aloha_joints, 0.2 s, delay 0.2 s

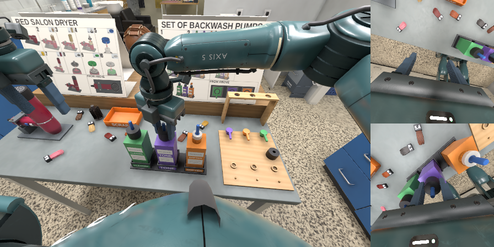R joints 105 0 -95 92 -75 85 -64, 364 88 160, 0 -1 -100, -43 -90 1, 36. L joints 123 79 -95 119 -70 111 -133, 331 351 257, 1 0 -100, 6 -100 0, 76. Torso joints 344. Base. Head 5 46. Camera 109 7 465, 69 6 -72, 9 -100 0
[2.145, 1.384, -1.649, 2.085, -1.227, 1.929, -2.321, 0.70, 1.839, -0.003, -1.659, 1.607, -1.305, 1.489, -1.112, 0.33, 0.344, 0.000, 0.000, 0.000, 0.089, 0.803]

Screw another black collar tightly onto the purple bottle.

[2.144, 1.384, -1.650, 2.085, -1.229, 1.928, -2.322, 0.70, 1.911, -0.009, -1.734, 1.616, -1.242, 1.408, -0.152, 0.18, 0.344, 0.000, 0.000, 0.000, 0.090, 0.802]
